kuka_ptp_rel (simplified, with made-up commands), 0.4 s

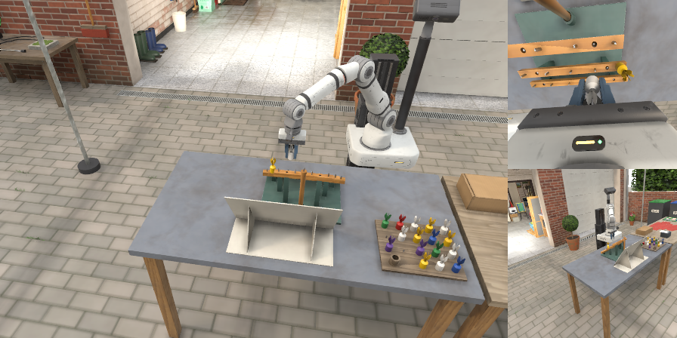R joints 48 33 75 0 73 -45, 468 -454 230, 0 0 -100, -5 -100 0, 25. Torso joints 422. Base. Camera 1703 -466 1126, -78 -10 -62, -11 99 -1

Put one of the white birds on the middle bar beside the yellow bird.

PTP_REL {A1 0.57, A2 1.79, A3 3.54, A4 0.02, A5 -5.36, A6 -0.55}
GRIP(17.4)
